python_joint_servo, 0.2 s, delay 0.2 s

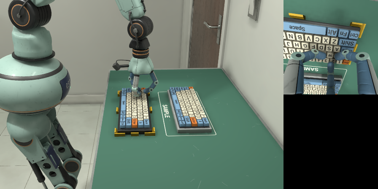R joints 20 34 116 4 26 -91, 410 -155 39, 0 0 -100, 39 92 0, 23, tips 0 -22 132, 16 10 132, -15 9 132. Torso joints 318. Base. Camera 380 -1203 540, 3 90 -43, 100 -3 0
arm.servo_j([0.353, 0.599, 2.025, 0.061, 0.447, -1.581])
arm.gripper.move(0.023)
arm.move_thumb(0.000, -0.022, 0.132)
arm.move_index(0.016, 0.010, 0.132)
arm.move_middle(-0.015, 0.009, 0.132)
torso.move(0.318)
base.move(0.000, 0.000, 0.000)

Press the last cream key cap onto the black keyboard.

arm.servo_j([0.354, 0.591, 2.028, 0.061, 0.451, -1.581])
arm.gripper.move(0.022)
arm.move_thumb(0.000, -0.018, 0.132)
arm.move_index(0.015, 0.009, 0.132)
